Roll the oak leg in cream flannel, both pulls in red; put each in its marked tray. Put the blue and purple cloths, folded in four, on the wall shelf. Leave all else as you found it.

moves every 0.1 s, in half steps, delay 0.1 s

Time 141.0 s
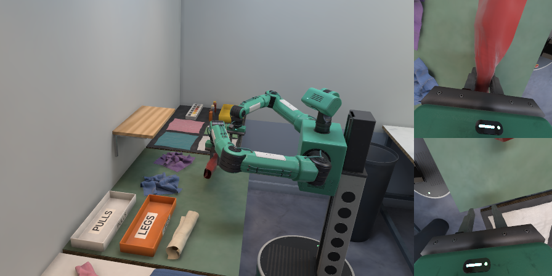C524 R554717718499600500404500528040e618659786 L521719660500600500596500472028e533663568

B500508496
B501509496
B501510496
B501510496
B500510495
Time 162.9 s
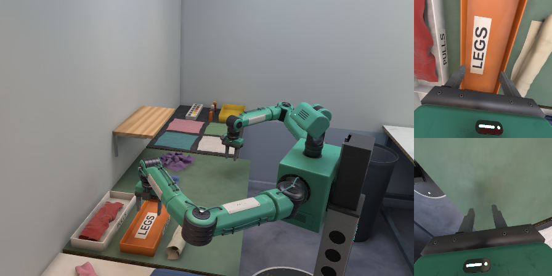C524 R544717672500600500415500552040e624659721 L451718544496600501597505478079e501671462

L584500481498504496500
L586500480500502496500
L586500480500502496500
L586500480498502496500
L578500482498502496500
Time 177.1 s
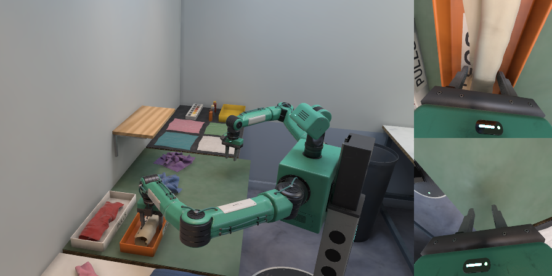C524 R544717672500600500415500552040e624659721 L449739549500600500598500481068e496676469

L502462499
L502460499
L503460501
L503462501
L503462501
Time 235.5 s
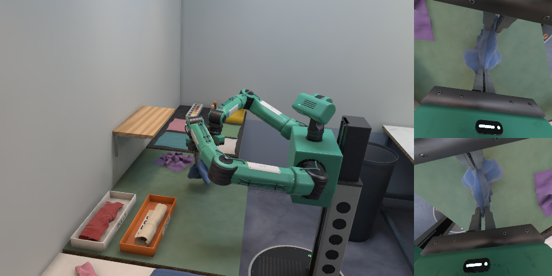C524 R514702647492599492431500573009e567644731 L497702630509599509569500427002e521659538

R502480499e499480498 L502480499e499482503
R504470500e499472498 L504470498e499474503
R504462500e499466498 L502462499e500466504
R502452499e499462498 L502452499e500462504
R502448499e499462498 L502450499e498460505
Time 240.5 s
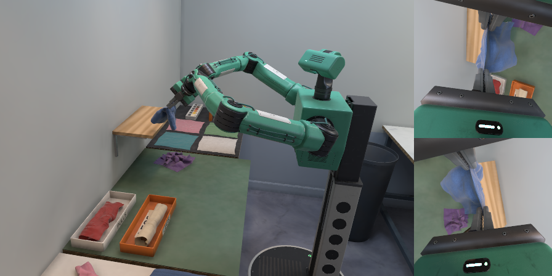C524 R461631662427568508435427521004e566590725 L456631637434568531566573479002e524603533

R440486514505494520500 L442486513505494520500e494504528
R439488517505494520500 L440488514505494520500
R438488515506494522500e480518483 L438486515506494522500
R436490514506496522500e479520479 L438490515506494522500
R436490514505496520500e478522478 L436490514508494521500
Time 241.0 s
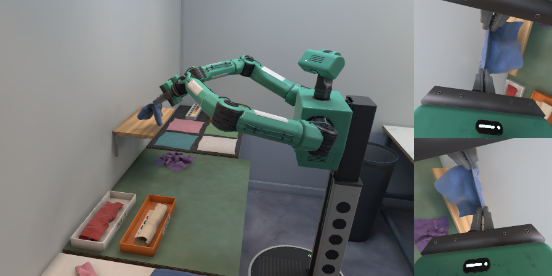C524 R441628666415551507450415513004e561595722 L437628642420552531550585487002e522605541

R433492513505494520500 L432490516507494519500
R437492513507494519500 L436492516504494518500
R464496509504498513500 L462494510504496512500
hold
L505494497501500502500
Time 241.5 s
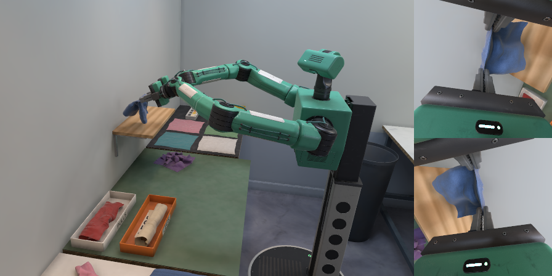C524 R430627669409541506459409508004e558599718 L425627645414542529542590492002e520609548

hold
hold
R500500500
L501502502
hold
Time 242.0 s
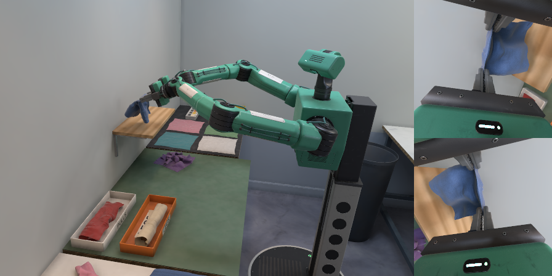C524 R430627668409541506459409508004e557599718 L425627645414542529542591492002e520609548

hold
hold
hold
L502498499
hold
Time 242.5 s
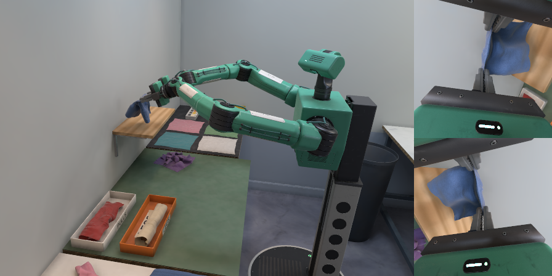C524 R430627668409541506459409508004e558599718 L425627645414542529542591492002e520609548

hold
hold
hold
hold
hold
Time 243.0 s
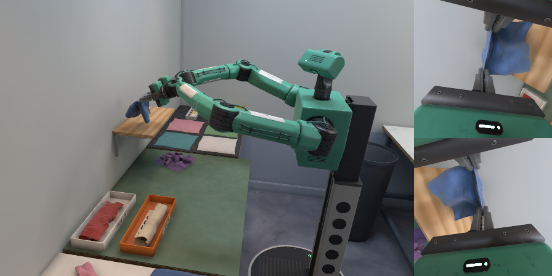C524 R430627668409541506459409508004e558599718 L425627645414542529542591492002e520609548

hold
hold
hold
hold
hold
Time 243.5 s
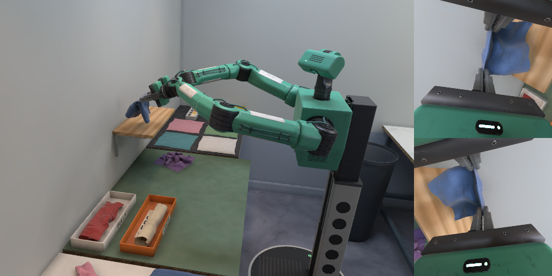C524 R430627668409541506459409508004e558599718 L425627645414542529542591492002e520609548

hold
hold
hold
hold
hold
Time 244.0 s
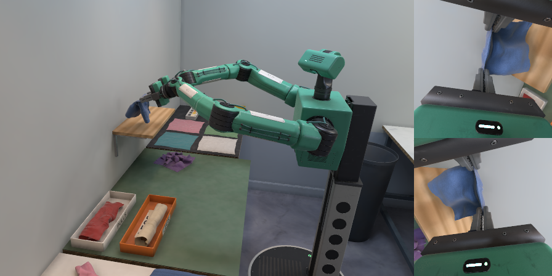C524 R430627668409541506459409508004e558599718 L425627645414542529542591492002e520609548

hold
R486498507500498504500 L485498505500500504500
R469498513502498508500 L468498511503500510500
R461500515503500510500 L461502517504500512500
R462500514501502511500 L462500514501500511500
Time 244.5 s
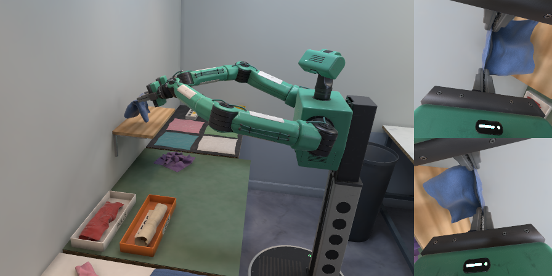C524 R424627671407537506463407507004e555602716 L419627647412537530537593493002e519612553

R466500512502500513500 L468500511501500511500
R470500512504500512500e483520475 L470500511504498512500
R472504511503500510500 L470500511504498512500
R470504512503500510500 L470502508503500510500
R470506511501500511500 L471508510502500508500
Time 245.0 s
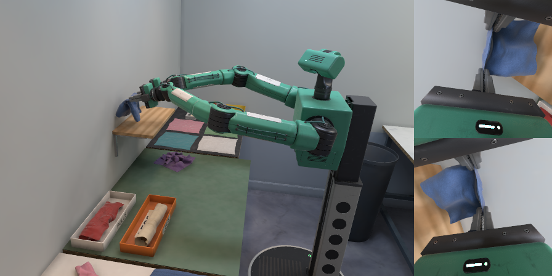C524 R414628674404528506472404505004e552607711 L409628651409528530528596495002e519616562

R471508510503500510500 L471508510502500508500
R474510511502502508500 L475510508500500509500
R478514509502502508500 L477514507502500508500
R478516509502500508500 L478516504502500508500
R479516508502500508500 L480516505502500508500
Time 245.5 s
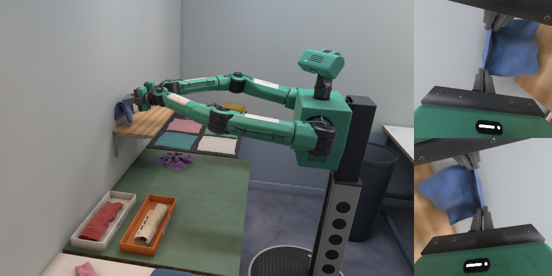C524 R406632677402521507480402504004e548615704 L401632653407521531521598496002e520621571

R491508504 L490510503
R501502502
L508496498
hold
hold
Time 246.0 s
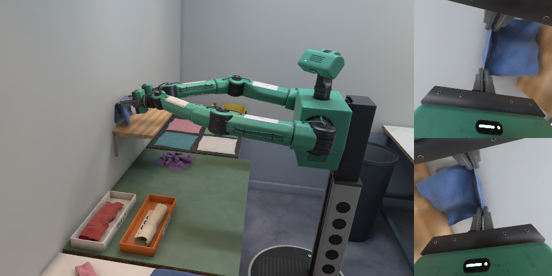C524 R404633678402518507482402503004e547617703 L399633654407519531519598497002e520623574

hold
hold
R506498499 L507496496
hold
hold
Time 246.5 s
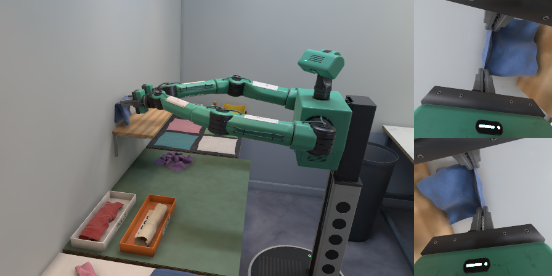C524 R404634678402519507482402503004e547617703 L399633654407519531519598496002e520623574

hold
hold
hold
hold
R505506497 L504506496
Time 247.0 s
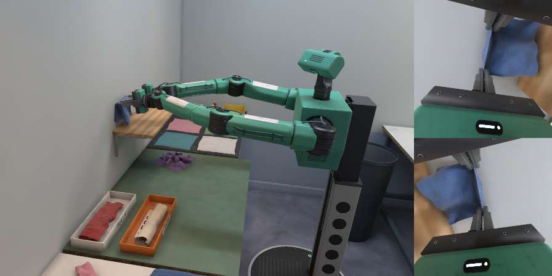C524 R404634678402519507482402503004e547617703 L399633654407519531519598496002e520623574

R507514496 L506512495
R507518496 L506514495e503506505
R507516496 L506512495
R510514497 L508510494
R510510497 L511508495
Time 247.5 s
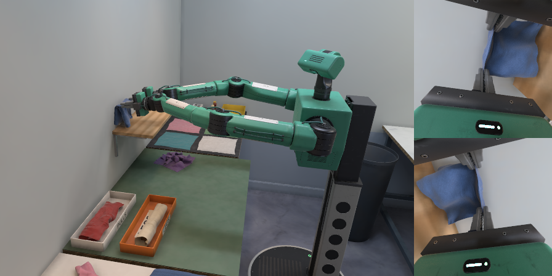C524 R405638677402519507482402503004e547620704 L400637653407519531519598497002e520624572

R512508496 L513506494
R514506497 L514506493
R518504496 L517504494
R520502495e503498505 L519502493
R520502495 L522502494
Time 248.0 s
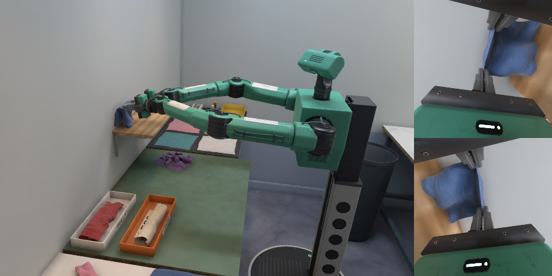C524 R408640676402518507482402503004e548620707 L403639652407519531519598496002e519625567

R520502495 L522502494
R520504495 L519502493
R520504495 L517502494
R520504495 L519502493
R519502497 L520502495
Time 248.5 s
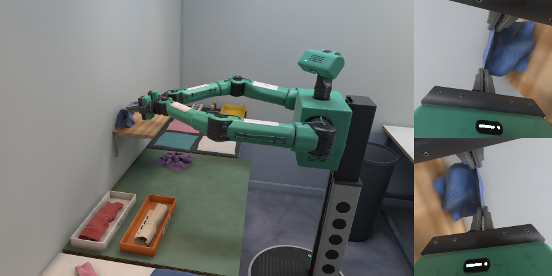C524 R412642674402519507482402503004e550620712 L408640651407519531519598496002e518625561

R520502495499500498500 L520502495
R520502495 L520502495
R521502497 L522500494499500498500
R522502496 L522500494
R522502496 L522500494
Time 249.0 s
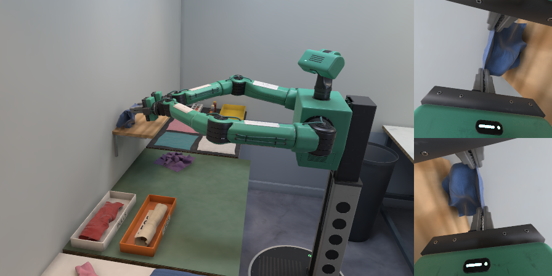C524 R417643673402519507481402504004e552620716 L413641649407520531520598496002e518625556

R521500497 L520502495
L512500496
R506498499
hold
R502498499 L504498498
hold
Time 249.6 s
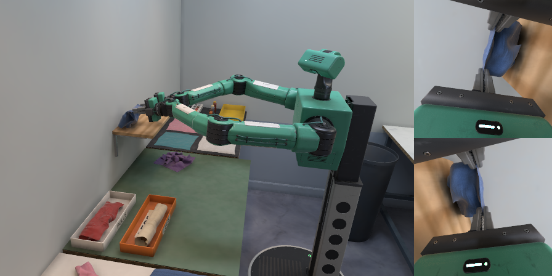C524 R420644673402520507481402504004e553620718 L415642649407520531520598496002e518625554

hold
hold
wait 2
R513504498501500497500 L512504496
R522510496 L520510495499498498500
R524510495 L524512495e500502496
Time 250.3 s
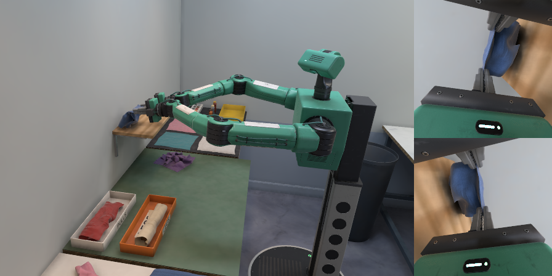C524 R422645672402521507479402504004e553620719 L417644648407521530521598496002e518626552

R523512497e504506507 L522512496
R521512497e502502504 L522512496
R520512495499500498500 L520512495
R521514497 L520512495501500497500
R521514497 L521514497
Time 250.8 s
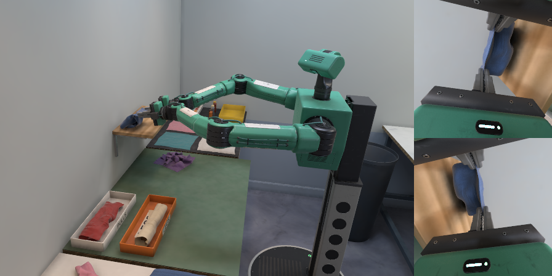C524 R427650671403522507478402504004e555620722 L423648647407522530522597496002e518627549

R521512497 L521514497
R521512497499500498500 L520516495499500498500
R518514496 L520516495
R518514496501500497500 L518516496499500498500
R519514497 L518516496
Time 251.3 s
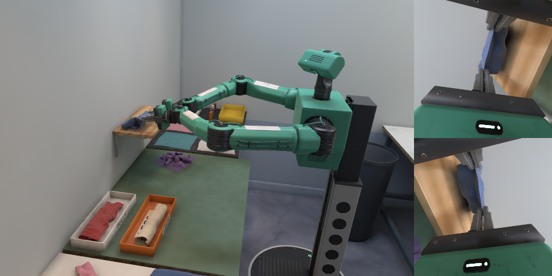C524 R432653670403523507477403504004e556622725 L427653646408524530524597495002e518629546

R519514497499500498500 L518514496499500498500
R516516497499500498500 L516516497
R514514497499500498500 L514516497499500498500
R514514497499500498500 L513516496501500497500
R514514497500500496500 L513516496501500497500
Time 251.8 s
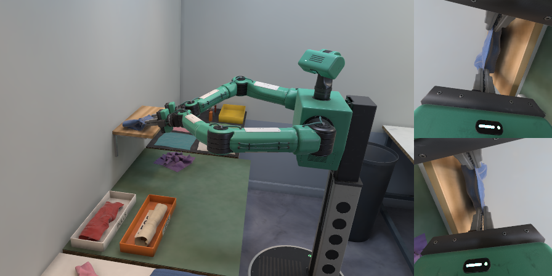C524 R436659669404526506475403505004e557624727 L431658645408526531526596495002e518632544

R513514498 L514516497498500496500
R513512498499502498500 L513514498e500502504
R513514498499502498500 L510516497499500498500e498502505
R510514497501500497500e498504496 L510516497501500497500
hold
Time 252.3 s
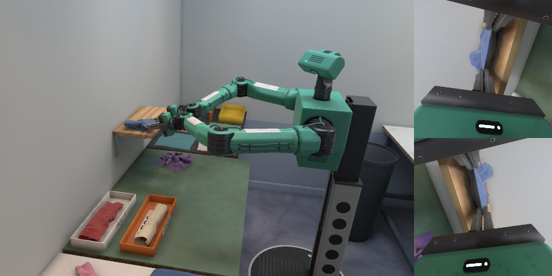C524 R438663669404528507472404505004e557625728 L433663645409529531528596495002e518632543

R504496498
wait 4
R502496499
L502496499
R502496499
hold
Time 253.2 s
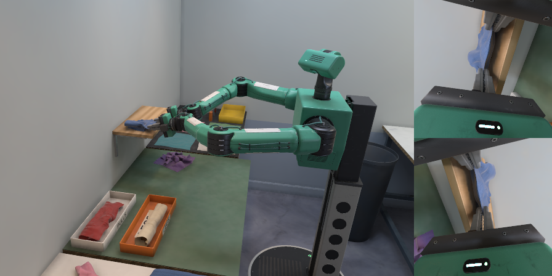C524 R438663669404528507472404505004e557625727 L433663645409529531529596495002e518632543

hold
R503496501500500500510 L503496501500500500510
R503494501500500500506 L502494499500500500508
R502494499 L502494499
R500494500500500500505 L502494499500500500505
R500494500 L500494500
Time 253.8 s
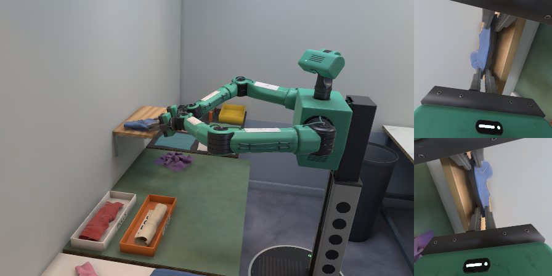C524 R438662669404529507472404505010e557624727 L433662645409529530529596495010e518631543

R502494499 L503494501
R512496496 L511496499
R520496495 L520496495
R522496496499500498500 L522496494499500498500
R522496496 L522496496
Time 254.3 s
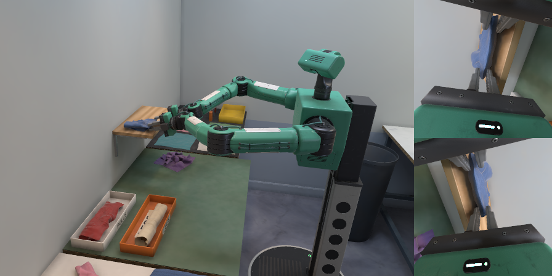C524 R440661668404529507472404505015e558624729 L435661645409529531529596495015e518631541

R522496496 L522496496
R522496496 L522498496
R522496494 L522498494
R522494494499500498500 L522494496499500498500
R521484498499500489500e502474499 L519484493497498490500
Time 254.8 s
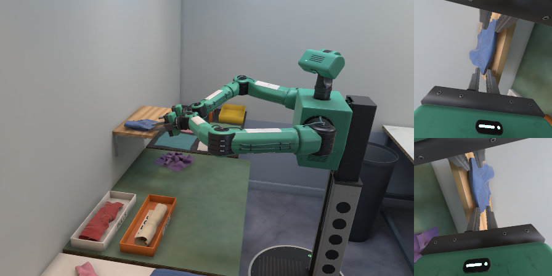C524 R446661667405530507471405506015e560623731 L441661644410530530530595494015e519630539

R519474502498502483500e503458496 L517472489497498484500
R519468502497502481500 L517466489495498480500
R521468501497502479500 L517468489495498480500
R520468504497502479500 L515468490495498480500
R518468505497502479500 L515468490495498480500
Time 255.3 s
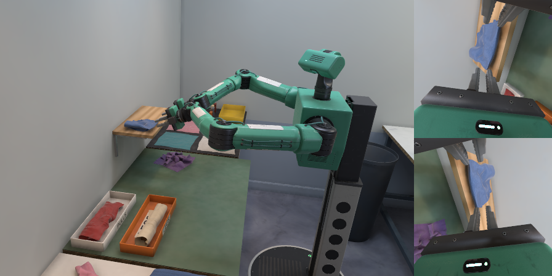C524 R451654668411545507456411508015e562611732 L445654641415545527545589491015e519621537

R518468505497502481500 L515468490495498480500
R520468504497502481500 L517468489493498481500
R521468503497502479500 L517466489495498480500
R519468502497502481500 L517468489496498482500
R512480501499502489500e499480489 L512482492497498490500
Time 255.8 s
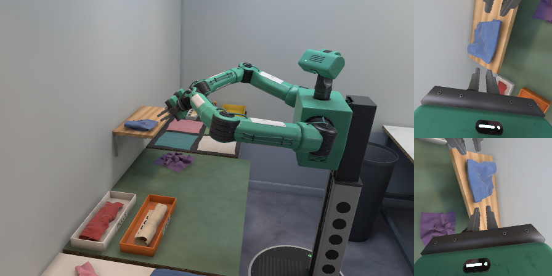C524 R456645669422562508439422512015e564603731 L449645638426563522562577487015e520613537

hold
hold
R502498499 L500498500
R506498499499500498503 L504498498499500498500
R521508503498500487500 L515508495493506490500
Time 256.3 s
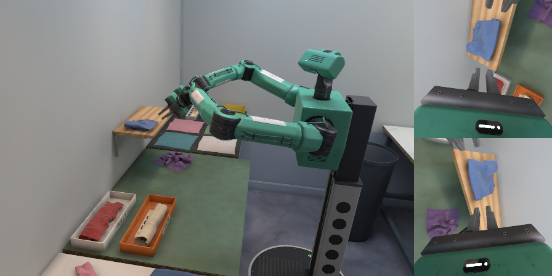C524 R456644669424564508437423513018e564601731 L450644638427565522563576487015e521612538

R534518506497502477500 L527518491488512481503
R539522507496504473500 L530524489488512475500
R540524509495504471500 L530526489485514474500
R540526509495502471500 L531524491486514476500e499498507
R542524508495502471504 L533524490486514476504
